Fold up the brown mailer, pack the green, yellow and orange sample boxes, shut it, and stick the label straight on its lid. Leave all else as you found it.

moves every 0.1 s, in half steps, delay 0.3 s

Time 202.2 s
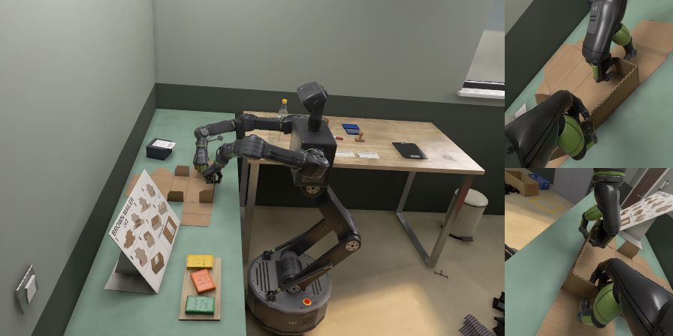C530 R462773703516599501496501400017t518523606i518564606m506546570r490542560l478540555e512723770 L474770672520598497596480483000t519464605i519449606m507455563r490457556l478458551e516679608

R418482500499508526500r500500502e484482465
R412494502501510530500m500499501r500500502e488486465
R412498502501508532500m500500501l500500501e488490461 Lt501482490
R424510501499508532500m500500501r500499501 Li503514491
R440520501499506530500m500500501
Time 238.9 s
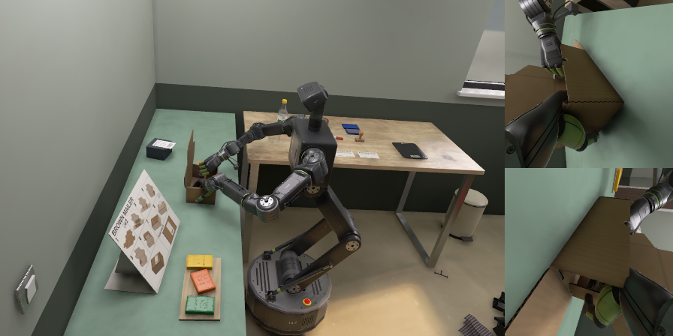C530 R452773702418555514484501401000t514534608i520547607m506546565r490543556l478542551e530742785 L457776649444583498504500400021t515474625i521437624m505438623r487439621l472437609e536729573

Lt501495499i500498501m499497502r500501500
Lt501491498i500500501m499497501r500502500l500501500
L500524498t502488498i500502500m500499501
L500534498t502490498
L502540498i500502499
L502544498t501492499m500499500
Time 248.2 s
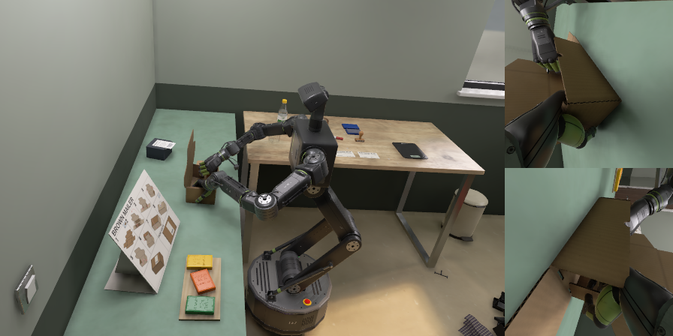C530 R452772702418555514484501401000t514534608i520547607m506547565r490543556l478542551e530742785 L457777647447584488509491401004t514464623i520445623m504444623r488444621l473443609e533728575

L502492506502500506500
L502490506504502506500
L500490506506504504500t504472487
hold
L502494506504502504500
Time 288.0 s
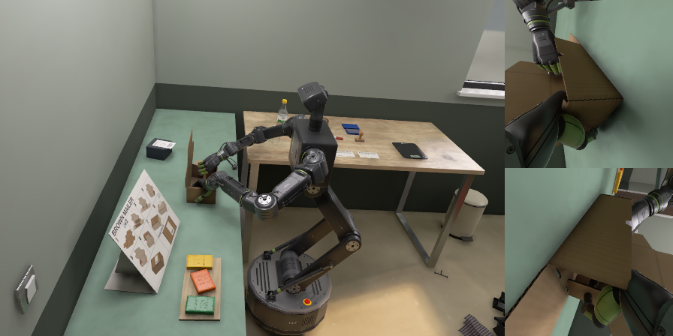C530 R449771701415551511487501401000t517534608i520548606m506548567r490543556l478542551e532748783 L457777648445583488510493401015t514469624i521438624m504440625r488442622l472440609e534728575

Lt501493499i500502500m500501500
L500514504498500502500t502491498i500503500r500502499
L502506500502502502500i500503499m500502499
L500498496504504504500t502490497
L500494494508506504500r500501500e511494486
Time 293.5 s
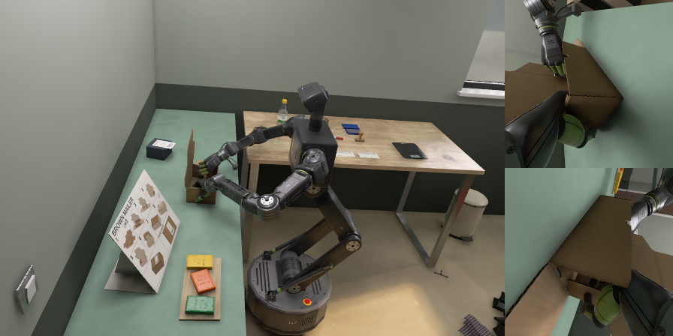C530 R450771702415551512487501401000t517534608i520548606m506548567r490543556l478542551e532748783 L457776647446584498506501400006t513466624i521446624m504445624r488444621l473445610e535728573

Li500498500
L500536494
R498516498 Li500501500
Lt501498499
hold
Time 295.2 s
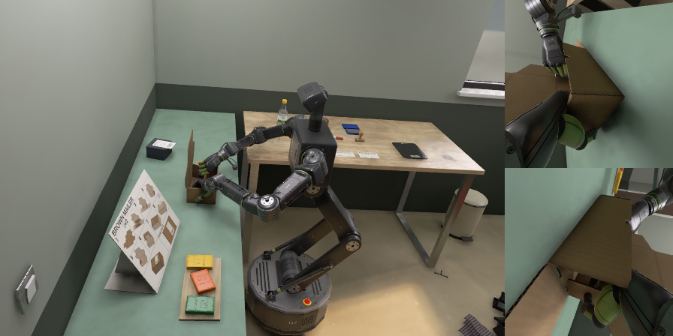C530 R450771701415551511487501401000t517534608i520548606m506548566r490543556l478542551e533748783 L457775647444583498505501400010t514468623i521444623m504442624r488442621l473442610e536728572

L500500500
hold
L498500500t499499500
Lt499500500
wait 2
R500508500t501509495i501494496 L500508502498498500500t502501501i500499502m500502502r500504501l500505500
R500500500t500500501i500499500m500500501 L498516502496496500500
R498494500t500498500i500502501m500501500 L500520502496496500500i500500501m500503501
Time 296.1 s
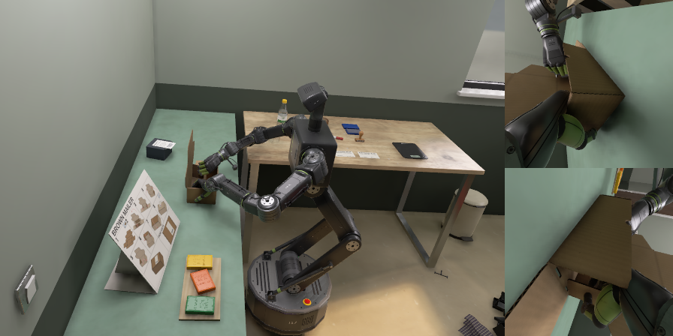C530 R450771701415551511487501401000t517534608i520548606m506548566r490543556l478542551e533748783 L457775647444583499504502400010t513468624i521444623m504442624r488442621l473442610e536728572

R500484500500500508500t500495501i499504501m500500499 L502522500494494500500i500504500m500505500r500505500
R500452502t500491499i498516501m500499501r500499502l500499501 L502522498i500505500m500506500
R500422508500500502500t499482499i497521501m500496504r500499504l501497503
R499434524497494488500t499487498i498516500m500498504l501498505 Lt501496499m500501499l500501500
R498460536493488472500t500496498i498511500m500497505r500499507 Lt502488497i500503498m501502498r500502499
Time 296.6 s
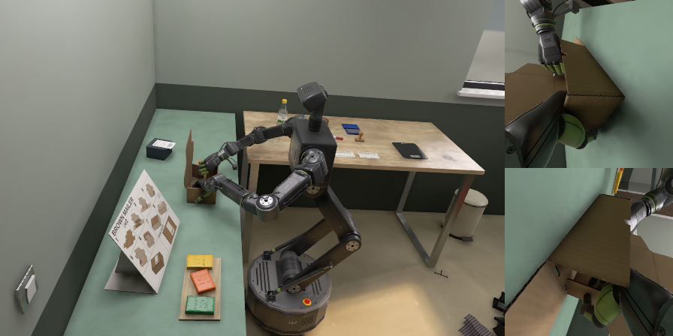C530 R450769701414549511487501401004t517530608i520550607m506549566r490543556l478542551e532747784 L456777648445583494508499400010t514470625i521445625m504446626r488447622l473447610e535728573

R496472544492488466500t500503499i499505500r500499505l500500502 Lt502480494i500506497m501503497r500503498l500501499
R496476544490488465500t501504500m500498503r500499505l500500502 L502518496t503476492i500508496m501505497r500504498l500502499
R498480540490490463500m500499502
R505486532492494462500l500500502 Lt503479493m500506498l500501500
R509492528494498462500l500500502
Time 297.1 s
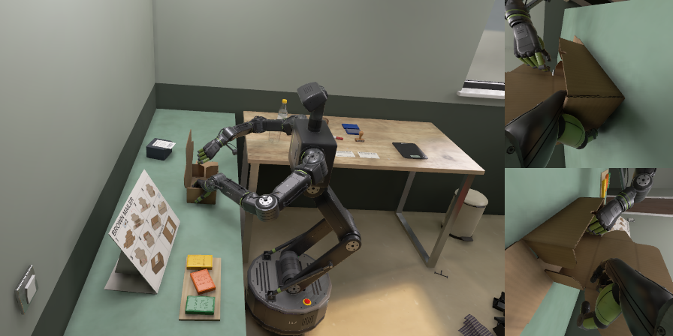C530 R450756709424565503494497400024t516519606i517572607m506544573r490541564l479539556e530729793 L456777647445583494508498400005t514468624i521448624m504448625r487448622l473448609e535728573

R509494526494498462500 Ll501501500
R509494526494498460500l501500502 Li499505498
R509496526494500460500 Lt503478493
R509496526494500462500
R511498529494498462500
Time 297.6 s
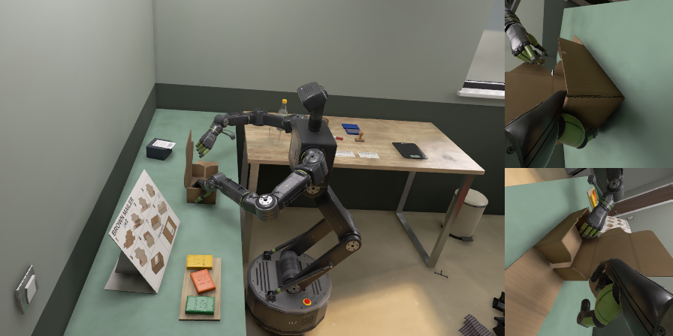C530 R452754718451587494497491400022t517521607i517572607m506544574r490540566l478539559e528723793 L456777648445583494508498400004t514468624i521449624m504448625r487448622l473448609e535728573

R509498528494498462500
R507500528494500464500
R506514538493502470500
R504532550493506480500e506504506
R499550566492510490500
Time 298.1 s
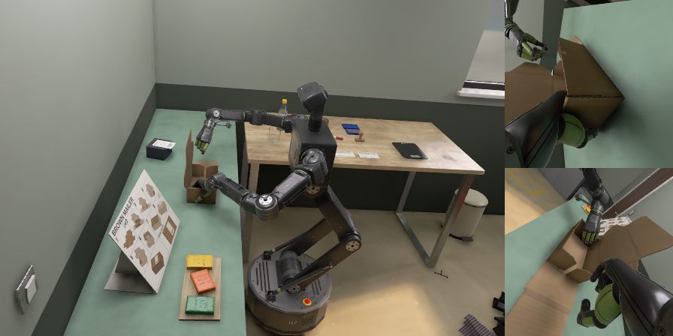C530 R455754726485598488494487401022t517521607i517572607m506544574r490540566l479539560e525722790 L456777647445583494508498400004t514468625i520449624m504448625r487448622l473448609e535728573

R497564576492512498500 Lr501505498
R499580566494510500500
R500580548496508502500
R499550524
R500516508500502500500
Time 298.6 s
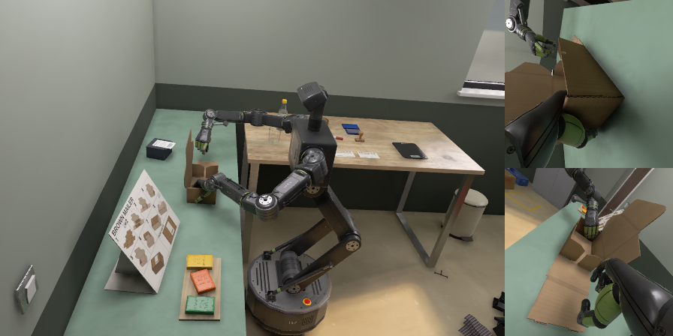C530 R456767742497598481485480403022t517521607i517572607m506544574r490540566l479539560e530727793 L456777647445583494508498400004t514468625i520448624m504448625r487448622l473448609e535728573

hold
hold
hold
hold
R500498498
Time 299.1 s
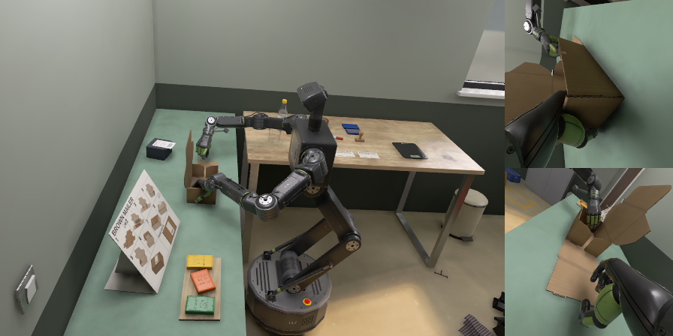C530 R456776746496598479482479404022t517521607i517572607m506544574r490540566l479539560e531730793 L456777648445583494508498400004t514468625i520449624m504448625r487448622l473448609e535728573

hold
hold
R500498498
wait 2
R508520496 Li500504498l500502499
R514540495
R510538494
R504524494
R502512490
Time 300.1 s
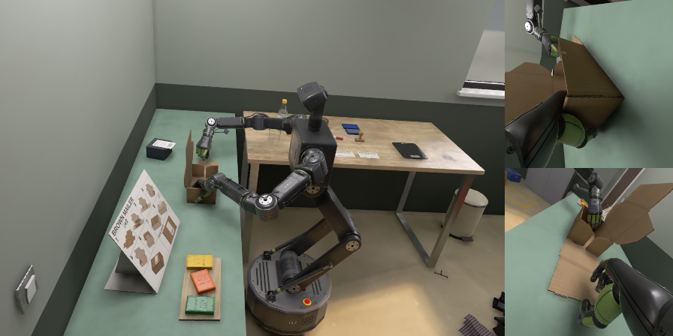C530 R457780746496598479482479404022t517521607i517572607m506544574r490540566l479539560e532732793 L456777648445583494508498400004t514468625i520448624m504448625r487448622l472448609e535728573

R503512482
R501510476t500500501 L502518498
R501508476e496500496
R501508476
R503506480 Lt503478492i500503499m501506496r501505497
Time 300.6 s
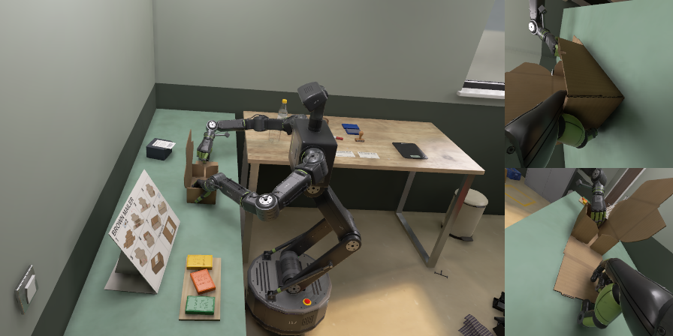C530 R457782744495598481482480404023t516520606i517572607m506544574r490540566l479539560e532733793 L456777648445583494508498400004t514468625i521448624m504448625r487448622l472448609e535728574

R503500480t501503500
R501494482 Li500507497m500505497r501503499l500501500
R501486482t502504499
R503478482498500500500t503506498
R503468480 Li499506498
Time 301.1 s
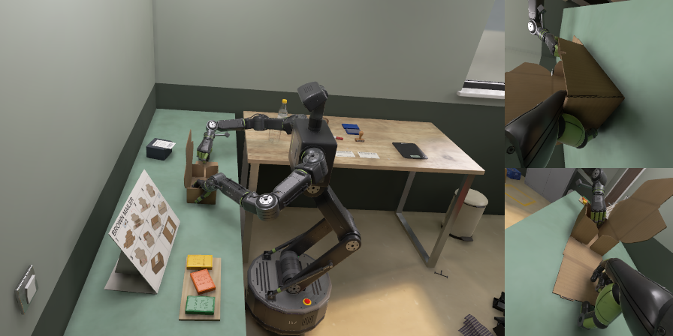C530 R457781743496598481482480404025t515518608i517572607m506544574r490540566l479539560e532732793 L456777647445583494508498400004t514468625i521449624m504449625r487448622l472449609e535728573

R501460474t503508496
R502452464t503509496
R504446456498498500500t503510496
R504442450498496500500
R504444450t502508497
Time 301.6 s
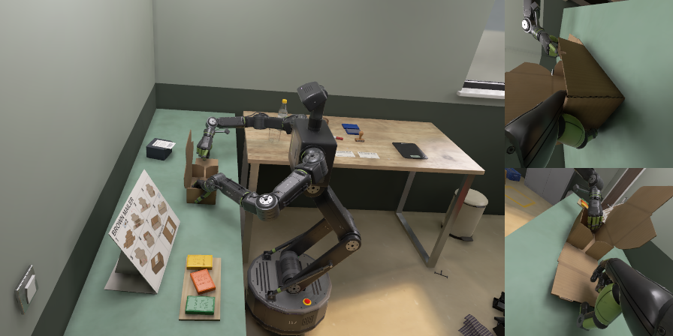C530 R457774741496598481482480404026t516517608i517572607m506544574r490540566l479539560e532730794 L456777647445583494508498400004t514469625i521449624m503449625r488448622l472448609e535728573

R504442452500496500500t502506499e480476491
R502440454t499498501
R502446448498496500500t498495503
R505456444
R505462440500496500500
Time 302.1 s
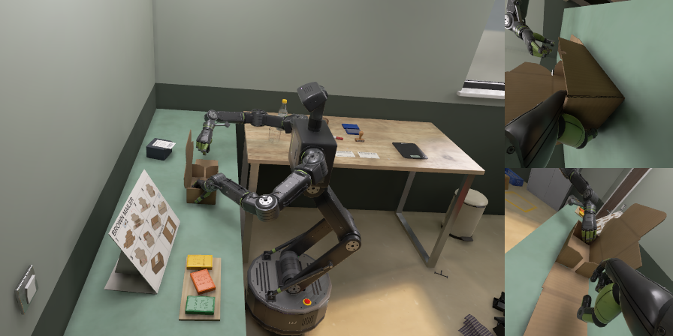C530 R458759730496598480485480403016t519527604i517572607m506544574r490540566l479539560e528725793 L456777647445583494508498400004t514468624i521449624m503448625r488448622l472448609e535728573

R503466438500494500500t500498500
R503474434500494500500t500499500
R503480434500496500500e473486469
R503486432500496500500
R503490434498496500500
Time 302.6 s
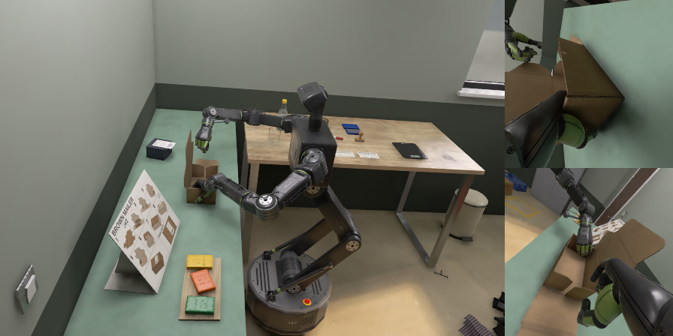C530 R459747712497598479489479403022t517521606i517572607m506544574r490540566l479539560e520721785 L456777647445583494508498400004t514468624i521449624m503448625r488448622l472448609e535728573

R503494438496498500500
R503496442494500502500
R503504444492500502500
R502516448492500502500
R502526452492500502500
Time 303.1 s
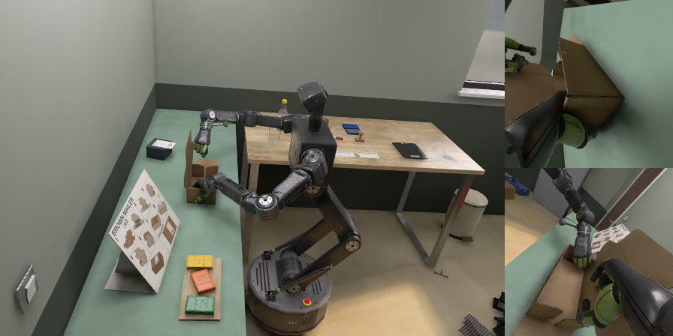C530 R459745695498597477492477403022t517521606i517572607m506544574r490540566l479539560e514720776 L456777647445583494508498400004t514468624i521449624m503448625r488448622l472448609e535728573

R502532456492500502500
R502540464492500502500
R501548470492500502500e503530486
R501554480492500500500e506530490
R502548492492500500500
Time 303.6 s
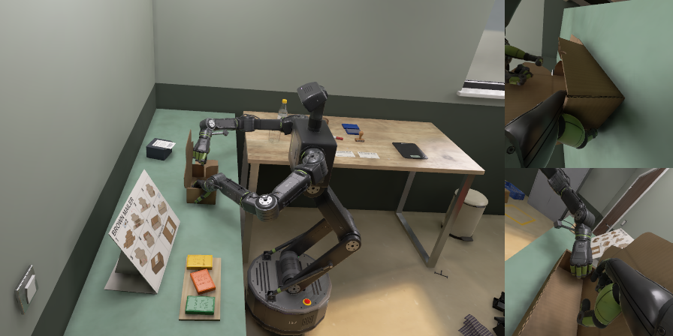C530 R460753681497595470492470405022t517521606i517572607m506544574r490540566l479539560e513727770 L456777647445583494508498400004t514468624i521449624m503448625r488448622l472448609e535728573

R501504514492500502500
R500452536490500502500
R500418548488500501500
R500412552486500501500
R500428550486500501500
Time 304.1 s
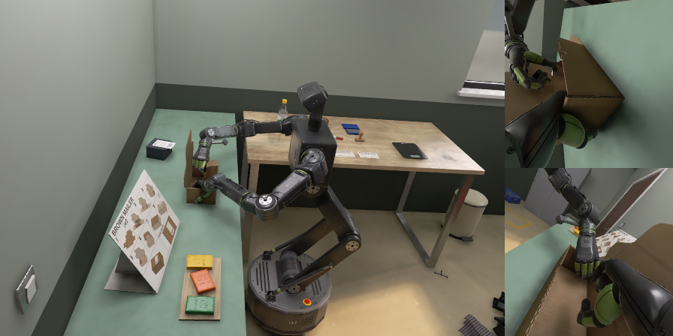C530 R460757682497593463492463408022t517521606i517572607m506544574r490540566l479539560e515731771 L456777647445583494508498400004t514468624i521449624m503448625r488448622l472448609e535728573

R502450546488500499500
R500460542490500500500e511488525
R500460546490500502500
R499466568488502501500
R498476592484502499500
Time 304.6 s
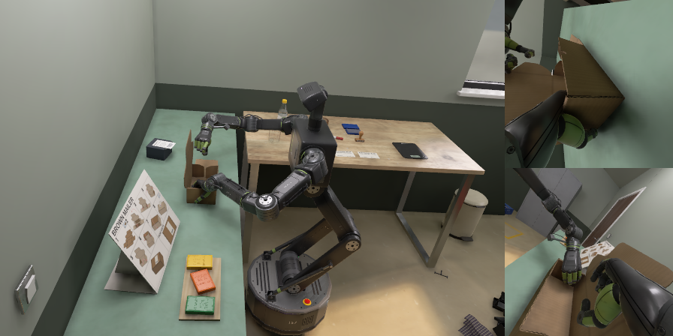C530 R459739694496588452492452413022t517521606i517572607m506544574r490540566l479539560e519728780 L456777647445583494508498400004t514468624i521449624m503448625r488448622l472448609e535728573

R497488608482506501500
R497500602482506501500e542512542
R499504562490504502500
R499502520
hold
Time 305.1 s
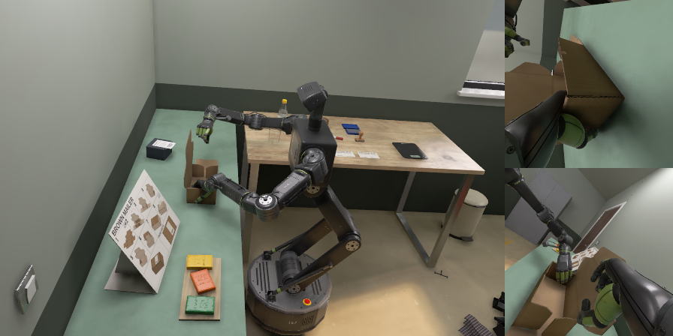C530 R459734718492580440490439421022t517521606i517572607m506544574r490540566l479539560e528730791 L456777647445583494508498400004t514468624i521449624m503448625r488448622l472448609e535728573

hold
R502498498
hold
R499514512506502498500
R499544532516504497500
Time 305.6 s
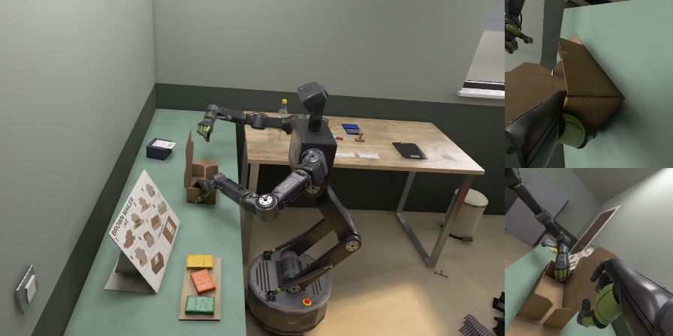C530 R458734720491579439490439422022t517521606i517572607m506544574r490540566l479539560e529730792 L456777647445583494508498400004t514468624i521449624m503448625r488448622l472448609e535728573

R498564548524504495500
R498570552526504495500
R500570552526504495500
R500570552526504495500
R498570548528504497500e506494508
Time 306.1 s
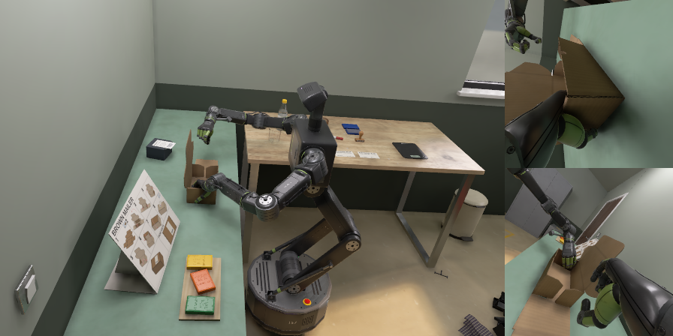C530 R458744728492586450486449415022t517521606i517572607m506544574r490540566l479539560e531730794 L456777647445583494508498400004t514468624i521449624m503448625r488448622l472448609e535728573

R498574542528502497500e502496504
R499578532524500495500e498508494
R499584520518500497500e496516490
R499566512510500498500
R502530506
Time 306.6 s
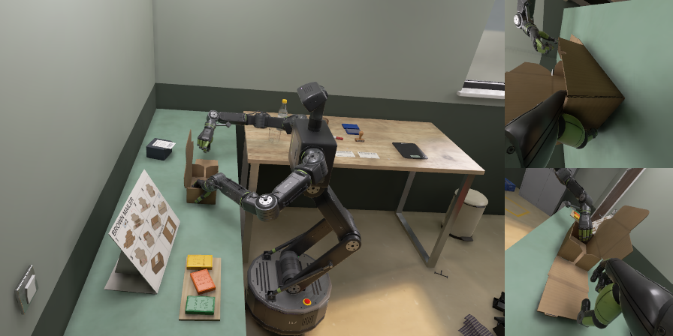C530 R458768743495597475482474405022t517521606i517572607m506544574r490540566l479539560e533730795 L456777647445583494508498400004t514468624i521449624m503448625r488448622l472448609e535728573

R502504500502500500500
hold
hold
R500516498
R500532500
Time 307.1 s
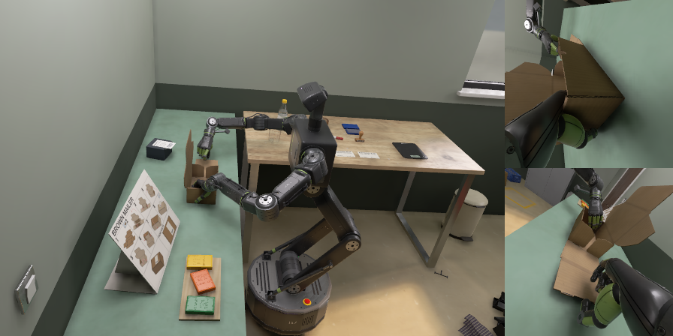C530 R458777745496598480482479404022t517521606i517572607m506544574r490540566l479539560e533732794 L456777647445583494508498400004t514468624i521449624m503448625r488448622l472448609e535728573

R500532498
R500520496
R500512490
R501510482
R503510476
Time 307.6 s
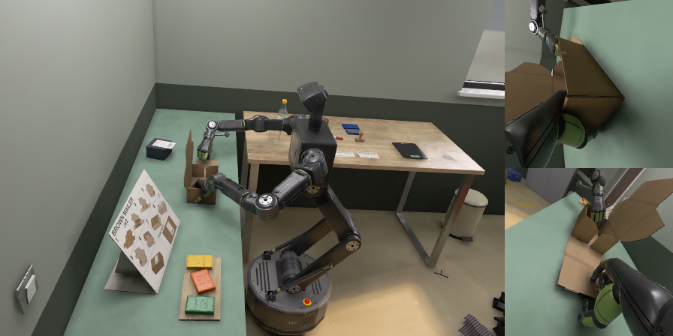C530 R458782745496598479482479404022t517521606i517572607m506544574r490540566l479539560e533734793 L456777647445583494508498400004t514468624i521449624m503448625r488448622l472448609e535728573

R503508476
R503506480t500500501i500501501
R503502488
R502498494
R502492496t501500501
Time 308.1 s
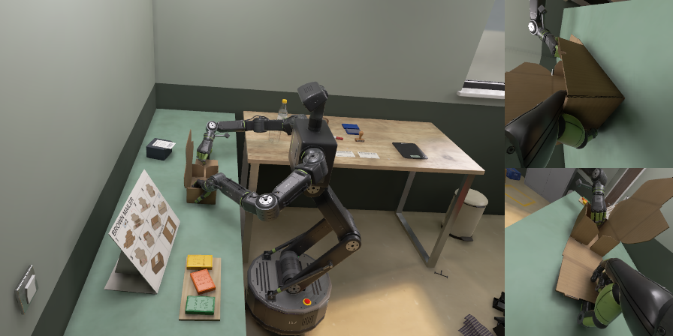C530 R458782741496598480482480404022t516521606i517572607m506544574r490540566l479539560e532735792 L456777647445583494508498400004t514468624i521449624m503448625r488448622l472448609e535728573

R502484498
R500476498
R500468492
R503460488
R503454480t500500499
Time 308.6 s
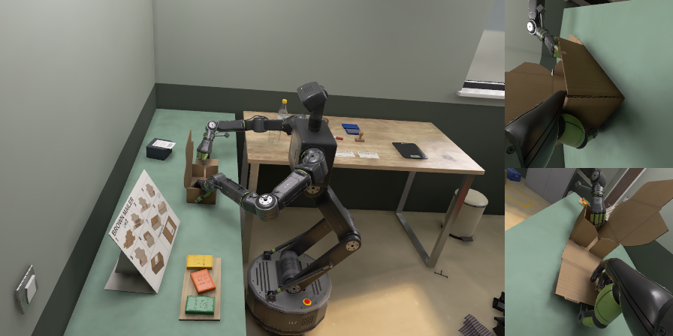C530 R458779740496598480482479404022t517521607i517573608m506544574r490540566l479539560e532734792 L456777647445583494508498400004t514468624i521449624m503448625r488448622l472448609e535728573

R501448472500498500500e490480500
R501444468e486478497
R504440466500498500500e484478495
R504438460500496500500e482478491
R502440454500496500500e479478487
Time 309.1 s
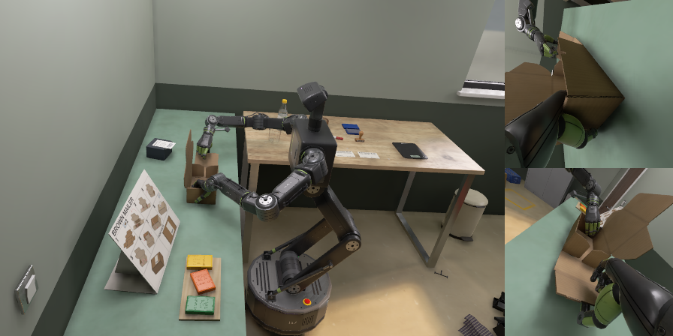C530 R458767735496598480483479404023t517521606i517573608m506544574r490540566l479539560e530729793 L456777647445583494508498400004t514468624i521449624m503448625r488448622l472448609e535728573

R502448448500496500500
R503456444500496500500
R503462440500496500500t500501500
R503468438500496500500t499501500
R505472434500494500500
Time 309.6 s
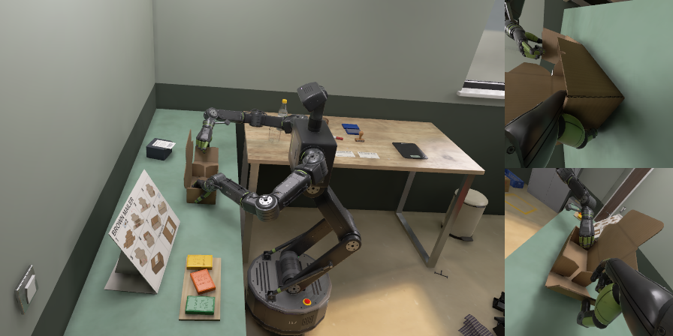C530 R458752722497598480486479403023t517521606i517573608m506544574r490540566l479539560e524724789 L456777647445583494508498400004t514468624i521449624m503448625r488448622l472448609e535728573

R505478432500494500500
R503486432500496500500
R503490434498496500500t500501499e477492467
R503494438496498502500
R503496442494500502500
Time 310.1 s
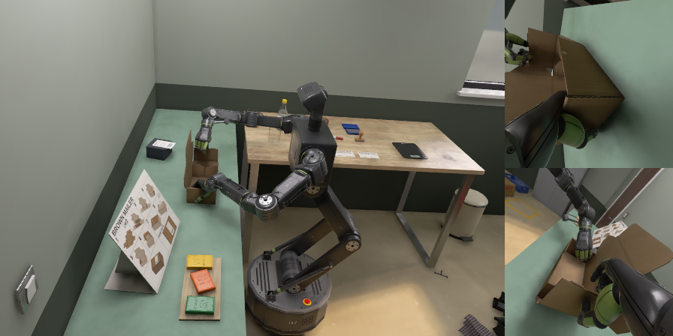C530 R459746705498598480491480402022t516521607i517573608m506544574r490540566l479539560e517723780 L456777647445583494508498400004t514468624i521449624m503448625r488448622l472448609e535728573

R503506444492500500500
R502514446492500502500t501501500
R502526450492500502500
R502534456492500502500
R502542462492500500500
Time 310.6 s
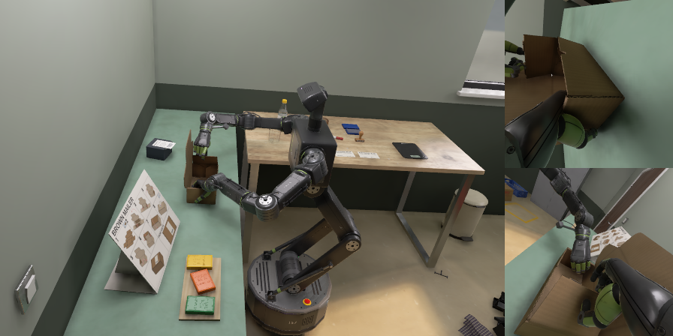C530 R460747688498597475492475404022t516521606i517573608m506544574r490540566l479539560e513724772 L456777647445583494508498400004t514468624i521449624m503448625r488448622l472448609e535728573

R501548470492500500500t500500501
R501554480492500502500
R500548492492500502500
R501506512492500502500e509510512
R501456532490500502500e509486530
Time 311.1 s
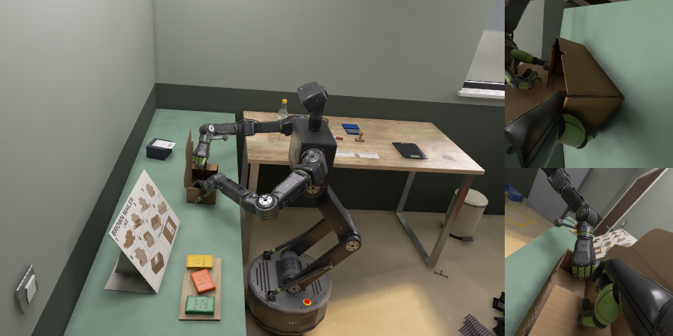C530 R460758679497595468492468406022t517521606i517573608m506544574r490540566l479539560e514733767 L456777647445583494508498400004t514468624i521449624m503448625r488448622l472448609e535728573

R500422548486500501500
R500414554484500501500t500499500
R500426550486500501500
R500448544488500499500
R500458540490500500500
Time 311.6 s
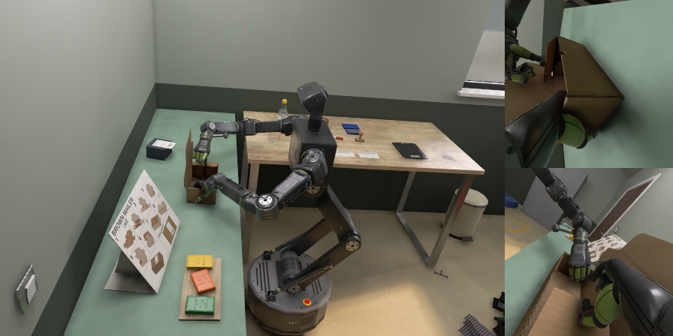C530 R460747687496591458493458410022t517522607i517573608m506544574r490540566l479539560e517731774 L456777647445583494508498400004t514468624i521449624m503448625r488448622l472448609e535728573

R500462546490500500500
R499466568488502501500
R498474594484504501500e536502548
R499488606482506501500e542508550
R497500604482506501500e542512542
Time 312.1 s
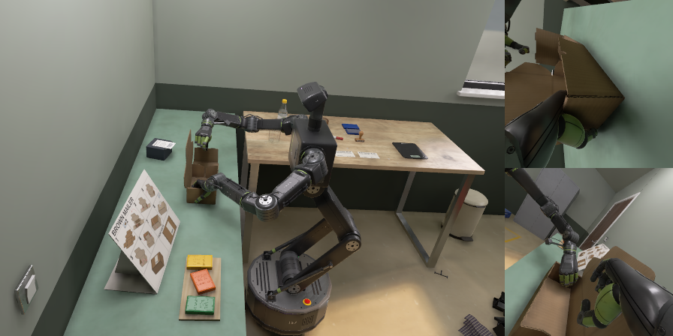C530 R459735701495586448492448415022t517521607i517573608m506544574r490540566l479539560e521730782 L456777647445583494508498400004t514468624i521449624m503448625r488448622l472448609e535728573

R499504564
hold
R500500496500500500500
hold
hold
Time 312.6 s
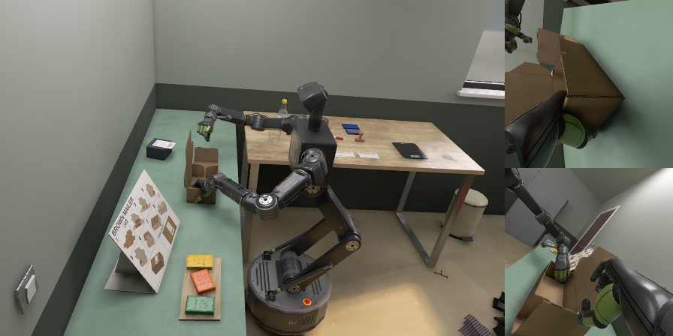C530 R459734721492579439490438422022t517521607i517573608m506544574r490540566l479539560e529732791 L456777647445583494508498400004t514468624i521449624m503448625r488448622l472448609e535728573

hold
Rt501498503i499503505m500500504r500500501
Rt501490513i500513515m499503521r500497512l500499504
Rt502478517i501525516m498524542r498512541l500500525
Rt499472513i505528510m498555545r496544554l497523546
Rt500477505m499553530r496562543l492558540
Rt498488500m500539510r499551517l493559521
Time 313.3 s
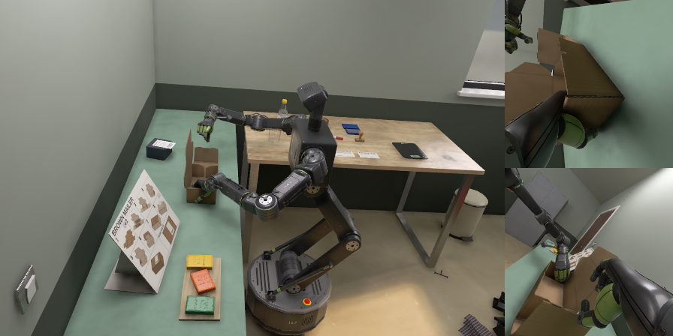C530 R458734720492579439490438422032t518516615i516581619m506544587r490538573l479538562e529732791 L456777647445583494508498400004t514468624i521449624m503448625r488448622l472448609e535728573

Rt498495499m500518501r501524501l495541499
Rm500509499r501513497l499518494
R502502506t499505501i500495501m500494499r500499498l501493503
R502520534496504504500t499512501i500488501m500489499r500491499l501495502
R505540564492510508500t500513501i500486501m500488500l501493503
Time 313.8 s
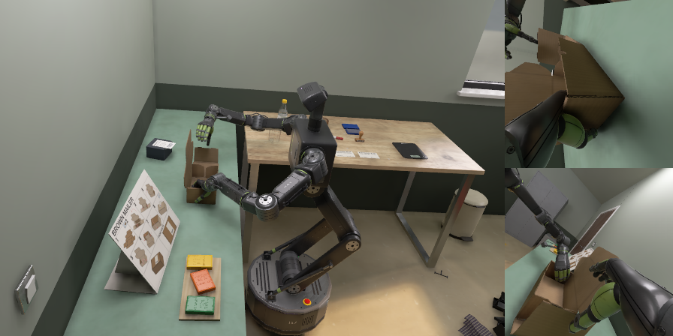C530 R458734720492579439490438422096t516489623i521605624m504604626r487599623l472598606e529732791 L456777647445583494508498400004t514468624i521449624m503448625r488448622l472448609e535728573

R506550578490512508500t500512500i500489500m500488500r500489500l500495502
R505552572492510508500t500505500i500496500m500495501r500495500
R498562534496504510500t500505500i500496500m500495500r500496500
R492570490499498514500t500502500i500499500m500499500
R490558446499490514500t500509500i500496500m500498500e483528469
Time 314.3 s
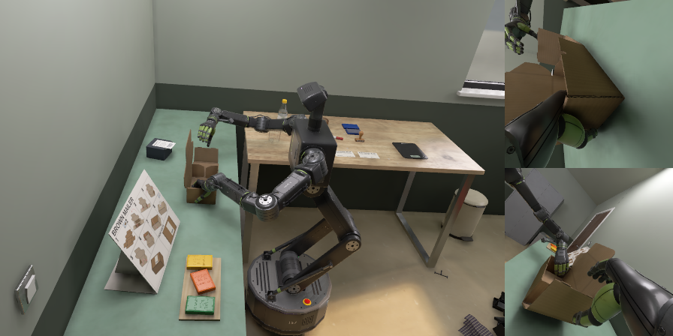C530 R459741732485575436488434426075t515502625i521591626m504592625r488591622l473590609e537736795 L456777647445583494508498400004t514468624i521449624m503448625r488448622l472448609e535728573

R492538420497488514500t500502500i500499500m500499500
R492518412497488512500t500509500i500495500m500496500
R494508414500490510500t500497500i501500500m500499500l500501500
R496504416500490510500
R498508418502490510500
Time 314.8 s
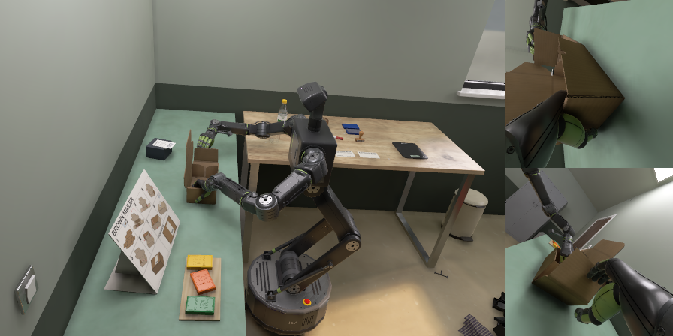C530 R457757724478570432500430428062t515510625i520586626m504587625r488587622l472589609e535746788 L456777647445583494508498400004t514468624i521449624m503448625r488448622l472448609e535728573

R505510426502492508500t500498500l500500499
R511514438504492506500e487504479
R510514458518498503500e488488497
R503506476530504499500l500502499e486472509
R501506482534506498500r500496500l499501499
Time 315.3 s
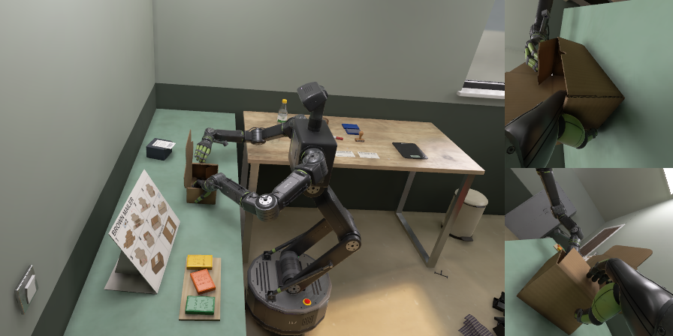C530 R457759703479568430512431429064t515507625i521586626m504586625r488587622l473588610e529749778 L456777647445583494508498400004t514468624i521449624m503448625r488448622l472448609e535728573

R499506484536508498500t501507500i500498500m500498500r500494500l499498499
R499508484536508500500t502509500i500497500l499498499
R501510486534506500500
R501510488532506499500
R499510486532508499500
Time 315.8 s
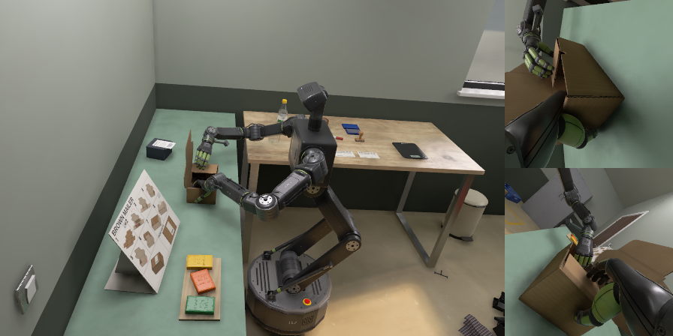C530 R457762698477586453509454412066t514505624i521586625m504585625r488583622l473584611e524740780 L456777647445583494508498400004t514468624i521449624m503448625r488448622l472448609e535728573

R499512486532508497500t501506501i499500500
R501512486530506497500t501504501i500501500m500501500
R500508490520504499500t501503500
Ri500502500
Rt501509500i500499500
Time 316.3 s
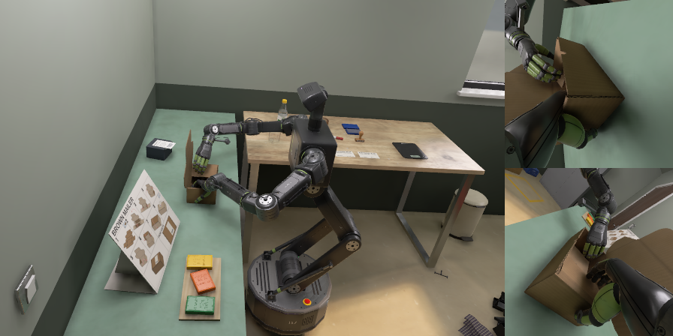C530 R456765697476596483503483401064t515505624i521584625m504584625r488581622l472583609e518732777 L456777647445583494508498400004t514468624i521449624m503448625r488448622l472448609e535728573

Rt501510500m500499500
Rt501512500i500497500
R502506502500500500500t501518499i500494500m500497499
R502512506502502500500t501519499i500493500
R502518508504502500500t502520499i500491500m500495500r500497500l500498500
